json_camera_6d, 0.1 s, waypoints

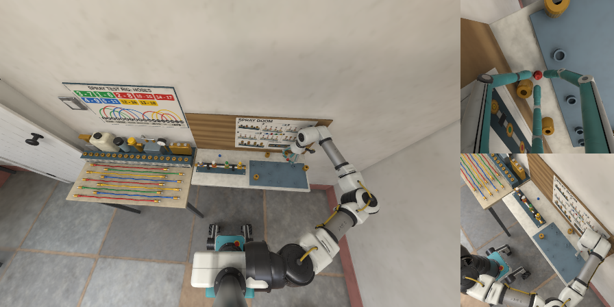R 397 31 1071, 1 42 91, -81 54 -24, 26, tips 0 -19 200, 17 10 200, -17 10 200. Base. Camera 980, -1 -47 -88
{"arm": {"position": [0.397, 0.031, 1.071], "rotation": [0.592, 0.730, -0.342, -0.806, 0.542, -0.239], "gripper": 0.026, "thumb": [0.000, -0.019, 0.200], "index": [0.017, 0.010, 0.200], "middle": [-0.017, 0.010, 0.200]}, "base": [0.000, 0.000, 0.000]}

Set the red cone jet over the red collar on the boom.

{"arm": {"position": [0.397, 0.036, 1.081], "rotation": [0.592, 0.730, -0.340, -0.806, 0.542, -0.239], "gripper": 0.026, "thumb": [0.000, -0.019, 0.200], "index": [0.017, 0.010, 0.200], "middle": [-0.017, 0.010, 0.200]}, "base": [0.000, 0.000, 0.000]}
